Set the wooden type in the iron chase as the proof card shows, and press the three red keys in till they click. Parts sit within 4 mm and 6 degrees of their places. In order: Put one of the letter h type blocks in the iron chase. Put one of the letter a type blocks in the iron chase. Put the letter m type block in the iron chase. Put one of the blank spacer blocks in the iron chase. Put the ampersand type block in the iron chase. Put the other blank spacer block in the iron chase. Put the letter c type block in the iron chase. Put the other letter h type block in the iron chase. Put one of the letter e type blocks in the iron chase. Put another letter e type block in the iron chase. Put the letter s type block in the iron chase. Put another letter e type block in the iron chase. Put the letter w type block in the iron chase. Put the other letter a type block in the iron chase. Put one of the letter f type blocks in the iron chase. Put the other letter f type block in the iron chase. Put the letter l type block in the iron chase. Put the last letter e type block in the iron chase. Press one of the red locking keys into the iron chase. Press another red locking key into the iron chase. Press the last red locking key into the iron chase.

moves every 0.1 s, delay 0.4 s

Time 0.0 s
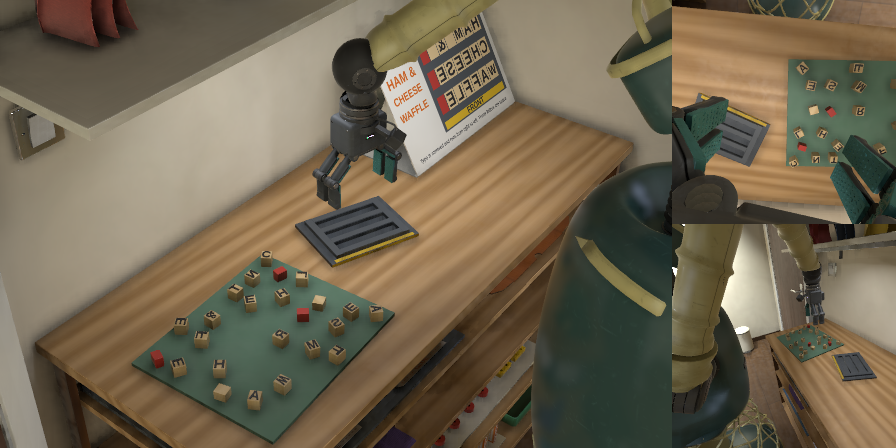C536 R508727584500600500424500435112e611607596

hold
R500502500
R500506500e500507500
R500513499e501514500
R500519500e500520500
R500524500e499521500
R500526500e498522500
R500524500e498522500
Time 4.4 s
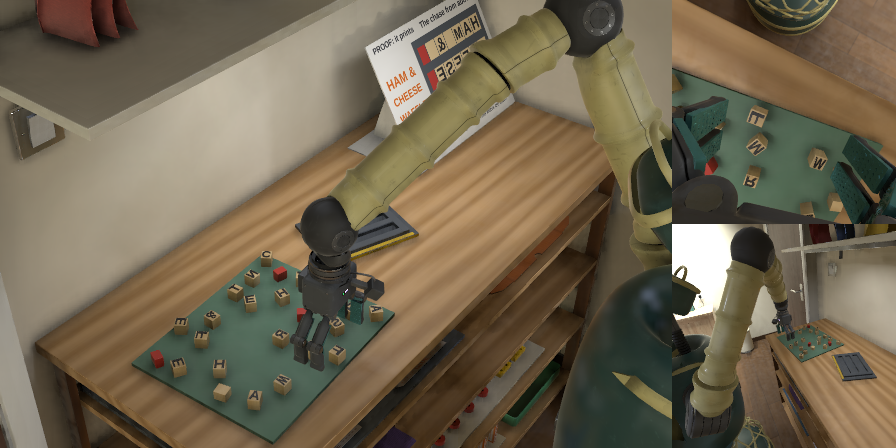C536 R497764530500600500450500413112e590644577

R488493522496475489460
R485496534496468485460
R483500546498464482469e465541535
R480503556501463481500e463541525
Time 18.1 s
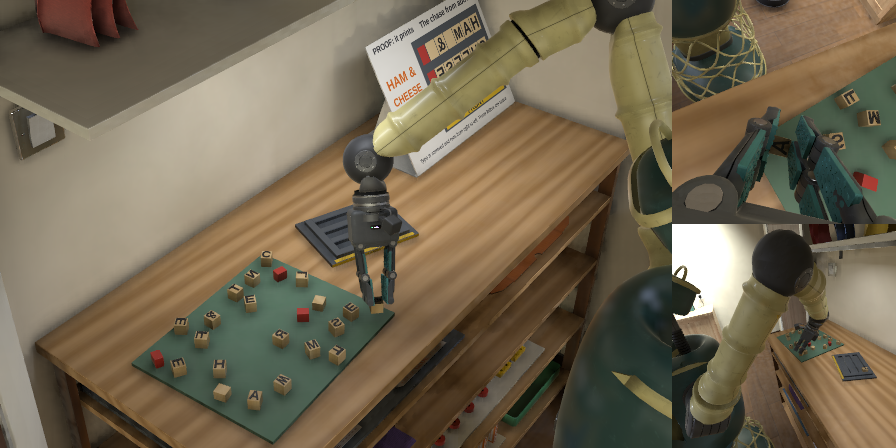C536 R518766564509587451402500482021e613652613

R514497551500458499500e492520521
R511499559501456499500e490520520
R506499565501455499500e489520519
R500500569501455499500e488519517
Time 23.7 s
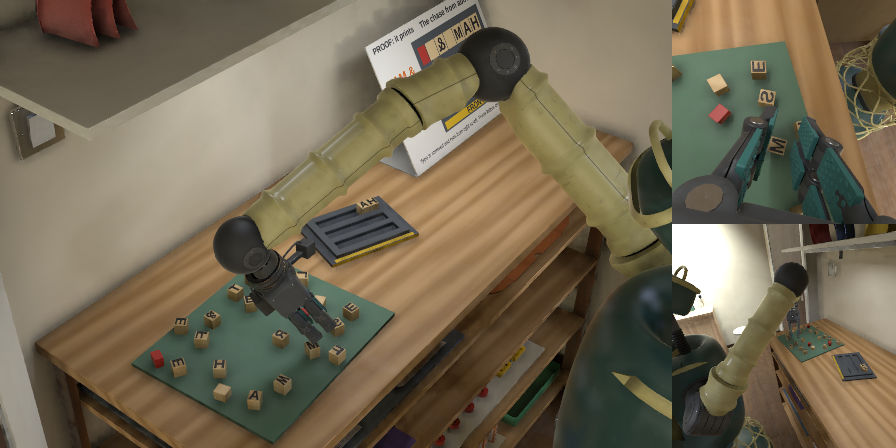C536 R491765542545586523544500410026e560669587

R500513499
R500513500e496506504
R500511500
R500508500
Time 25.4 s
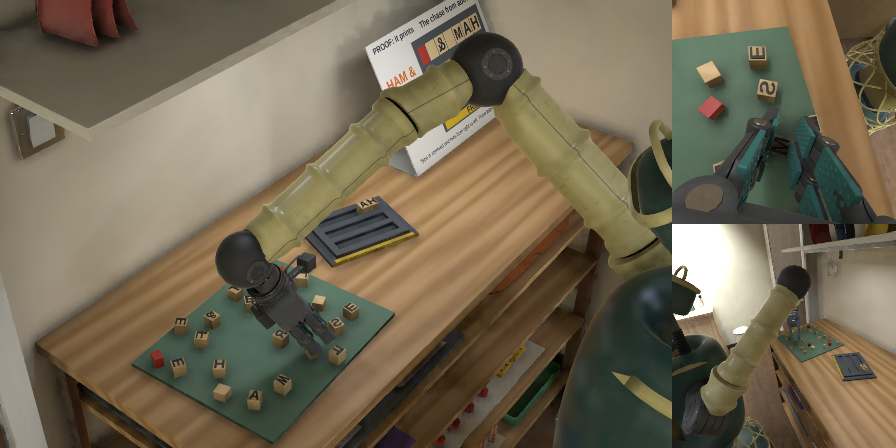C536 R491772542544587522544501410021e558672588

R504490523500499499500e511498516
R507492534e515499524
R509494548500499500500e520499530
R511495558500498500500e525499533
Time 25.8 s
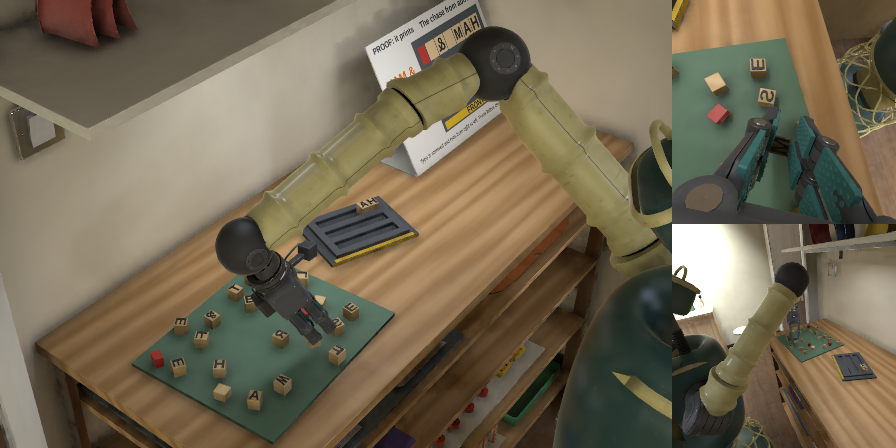C536 R491766543544587522544501410021e561669588

R512496563e526501534
R512498565501498499500e526502534
R513499566501498500500e527504534
R513500567501498500500e527505532
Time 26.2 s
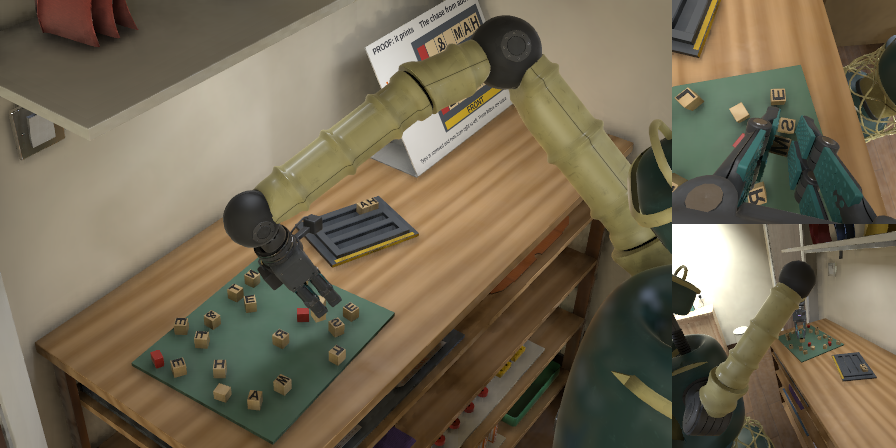C536 R494762558544587522545500411021e568668597

R513499568501498500500e527506530
R512499567501498500500e526507528
R512501566501498500500e525509527
R512502565501497500500e523510526
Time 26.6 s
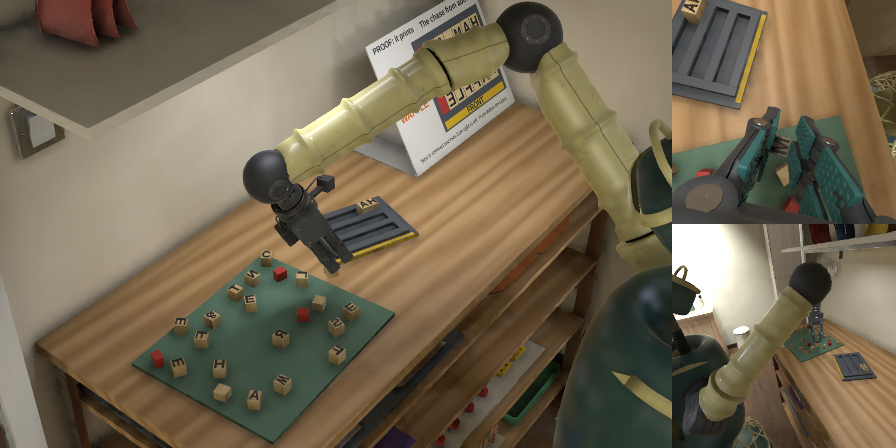C536 R498761582544587523547500412021e579669613

R511505563e520510523
R510506557501498500500e517510520
R508506541e511509514
R505505525
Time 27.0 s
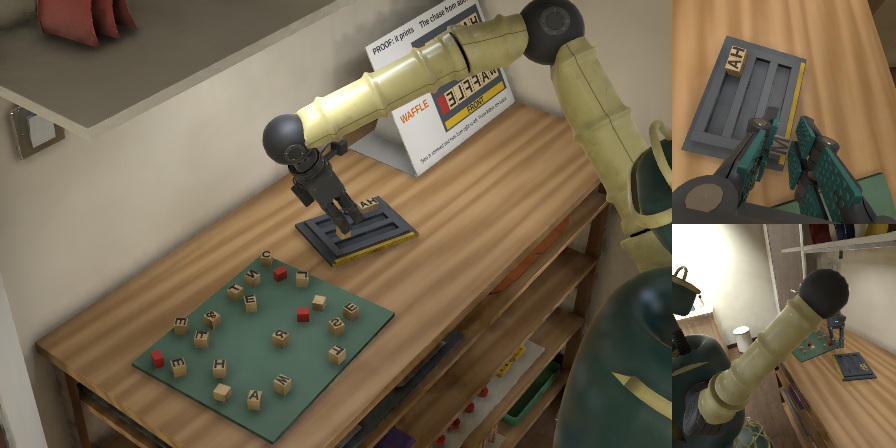C536 R504761615544587524549500413021e591673626

R501502510
hold
R500500500
R500500500
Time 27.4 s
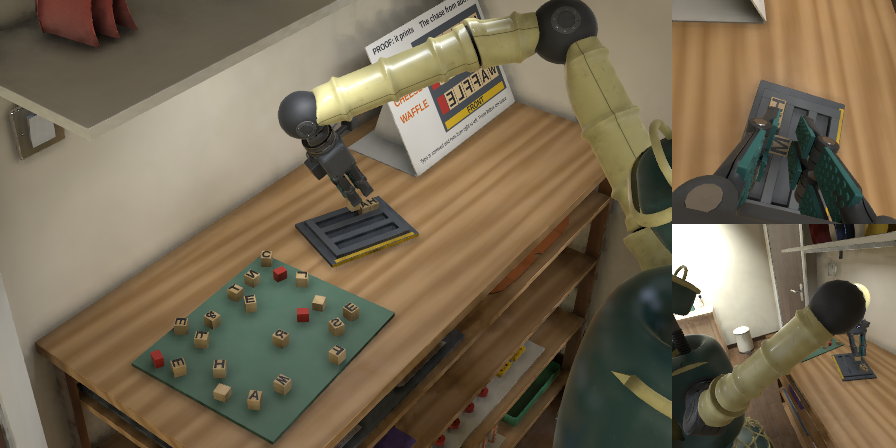C536 R508764637543587525551500414021e598677635

hold
hold
hold
R499499499
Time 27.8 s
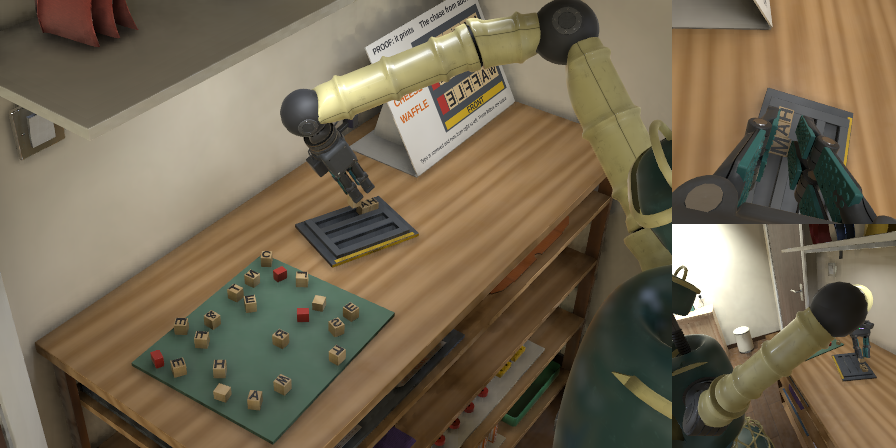C536 R509764641543586526551500414021e599677635

hold
hold
hold
R500507500
R500513500
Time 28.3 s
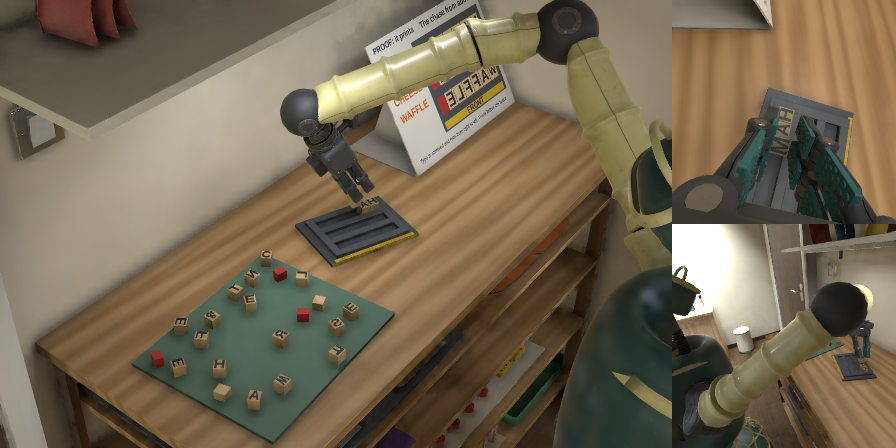C536 R509764641543586526551500414021e599677635

R500515500
R501512500
R502509500
R502506501
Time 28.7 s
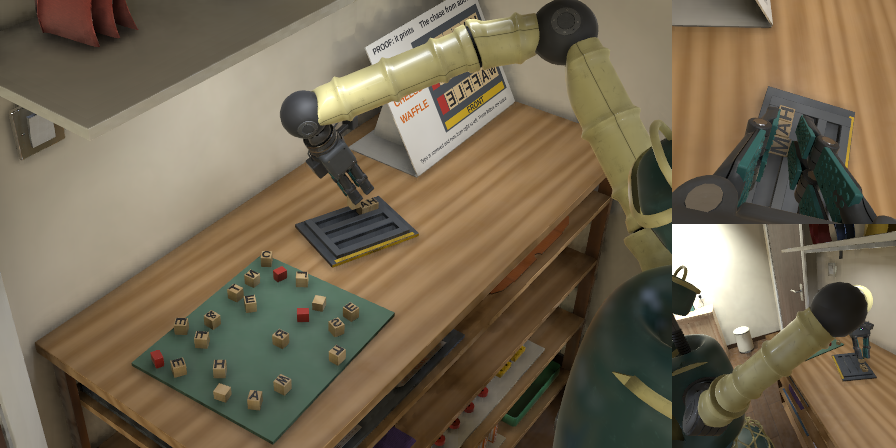C536 R509766641543586526551500414021e598678635

R502504501
hold
hold
R500500500500500499510
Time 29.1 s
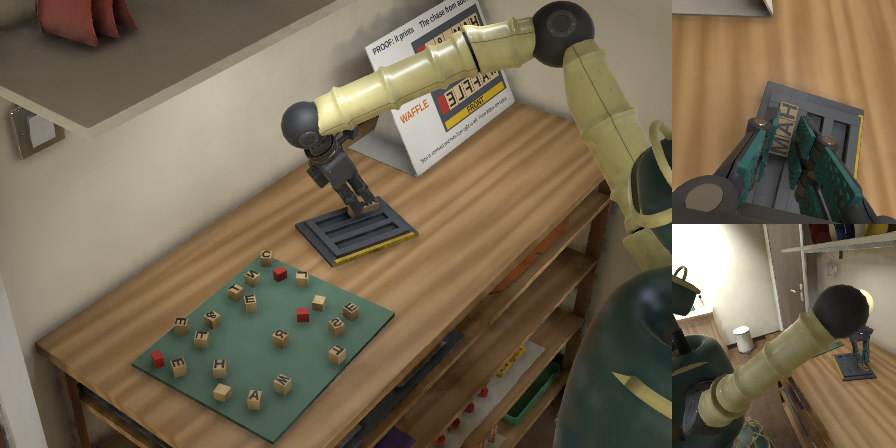C536 R509771641543586526552500414021e597679636

R500500500500500499505e500503503
hold
hold
R500494499
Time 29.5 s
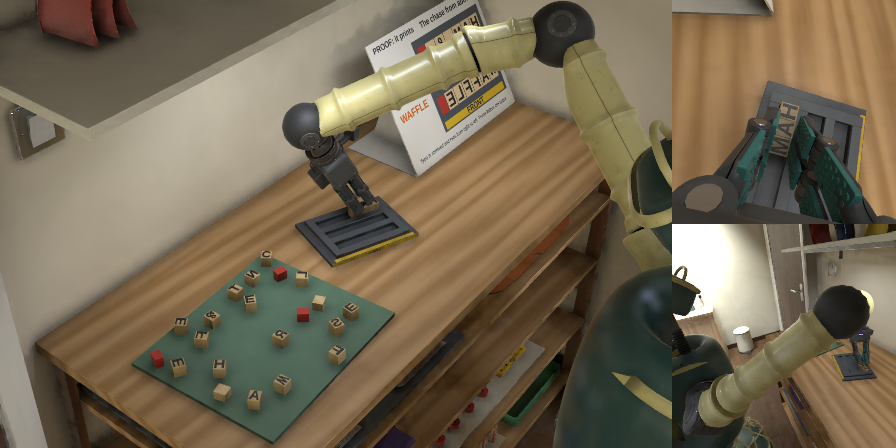C536 R510772642543587526552500414021e598679636

R500482499
R500478497500501500500
R499482492500503500500
R497490483500506499500
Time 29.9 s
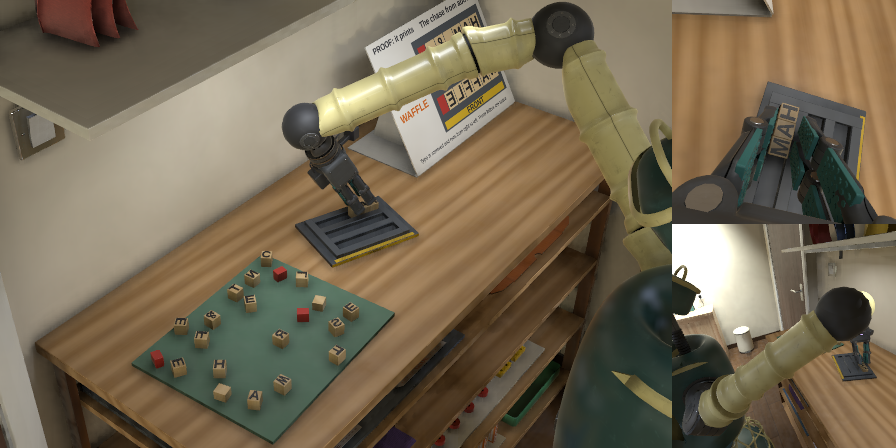C536 R510772642543586526552500414026e598680637

R495492471500510499500e489495489
R493492457501514499500e483494485
R491494445501519498500e477493480
R488497437500522497500e473493475
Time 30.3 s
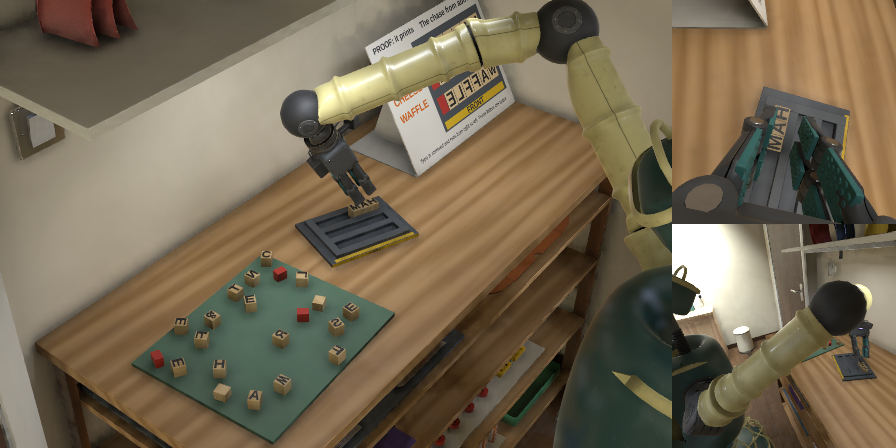C536 R509764639544586525549500413026e599677635

R485499435500522497500e472495474
R484500434500522498500e472496474
R482500433499523498500e472497474
R481503435499522498500e473500475
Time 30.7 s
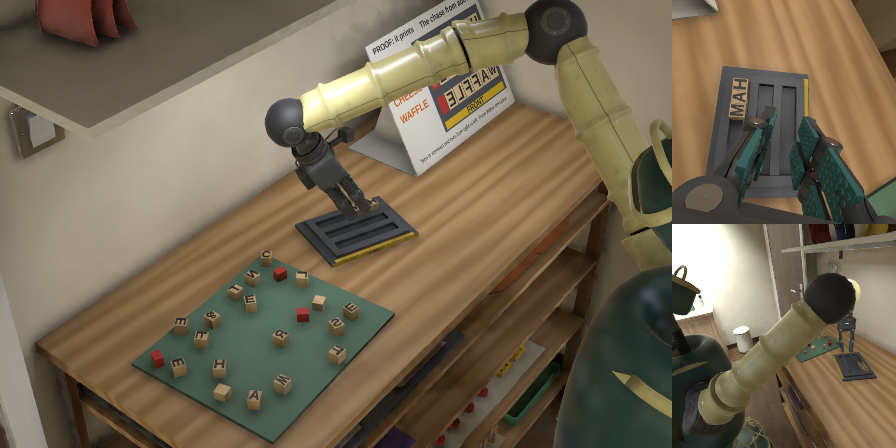C536 R506762619551585515527500404026e592674628

R480506440499520498500e475502477
R483508450499516498500e479503481
R488507467499511499500e486503488
R494505483499506500500e493503496
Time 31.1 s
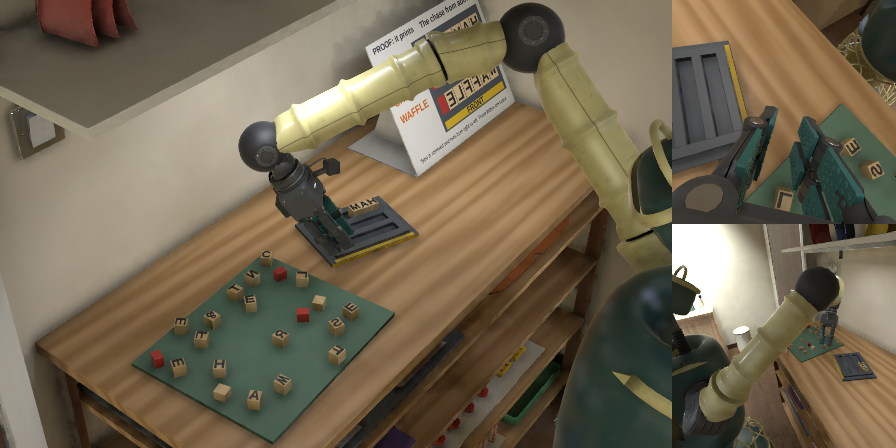C536 R499761591555583497495501400026e580672616

R498502494
hold
hold
hold
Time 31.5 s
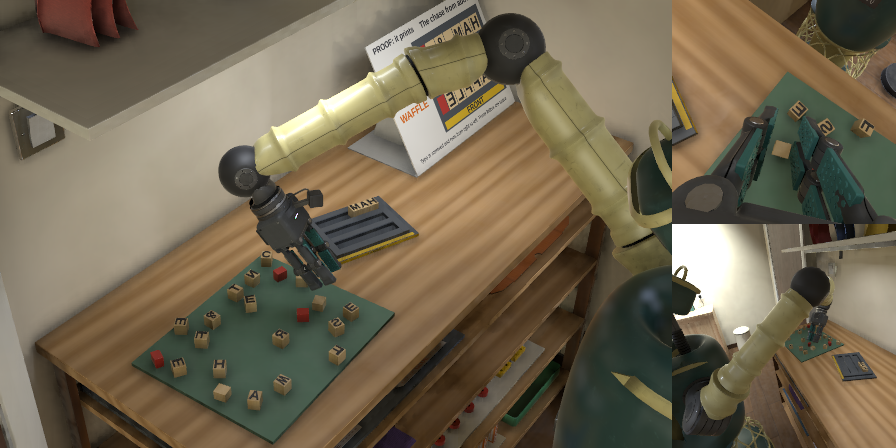C536 R493764574556582487476501403026e570672608

hold
R500500500
R501501501
hold
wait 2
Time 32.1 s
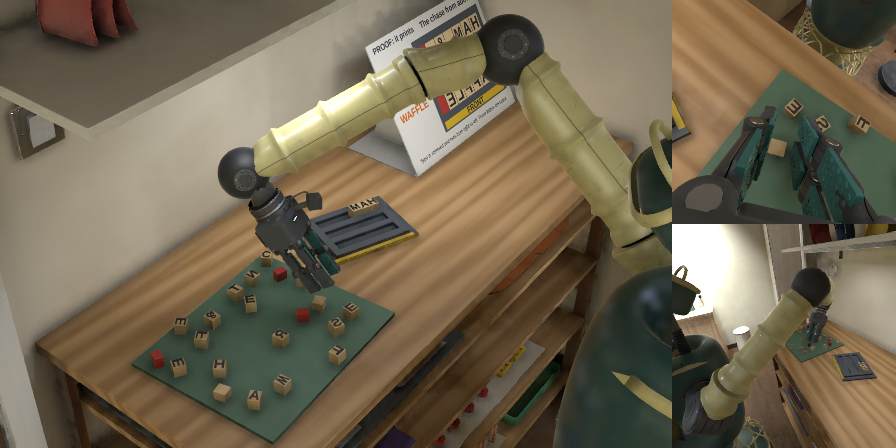C536 R493765572555582485474500403026e570673608

R500505498500501500500
R499510497
R499514498
R500514499
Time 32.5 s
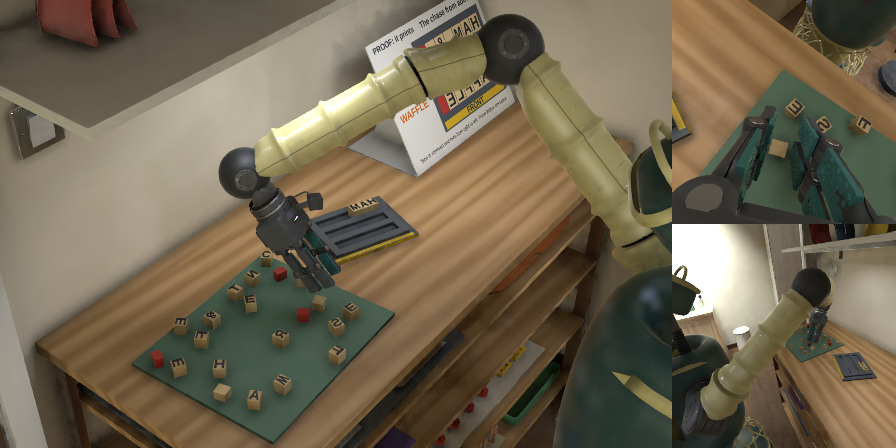C536 R493765572555582485474500403026e570673608

R501511500
R500508500
R500504500
hold
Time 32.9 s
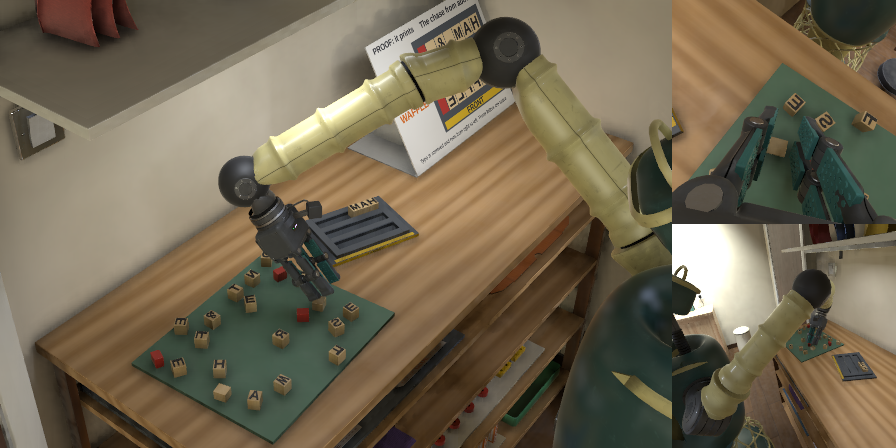C536 R493769572555582485473500404026e569674608

hold
hold
R500500499500500500488
hold
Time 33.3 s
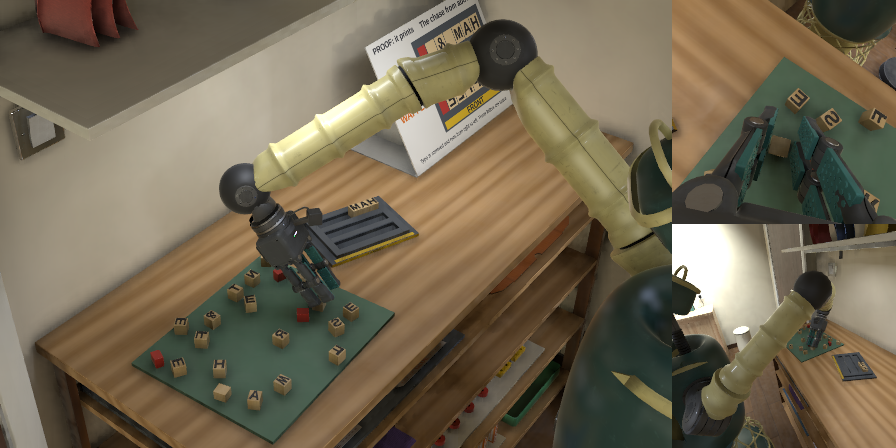C536 R493773572555582485473500404026e568675608

hold
R500500500
R500498500
R500488500500500500492
R500478501
